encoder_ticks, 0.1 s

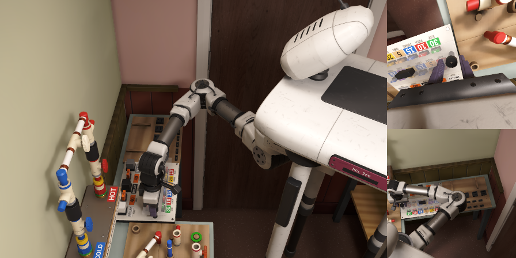R joints 25 90 -97 127 -94 84 -107, 538 236 60, 0 0 -100, -49 87 0, 36. Torso joints 615. Base. Camera -33 845 1156, 42 -62 -66, -82 -57 1
2333,3076,939,3497,975,3002,829,36,615,0,0,2048

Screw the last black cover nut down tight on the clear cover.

2332,3083,934,3496,977,2994,661,0,616,0,0,2048
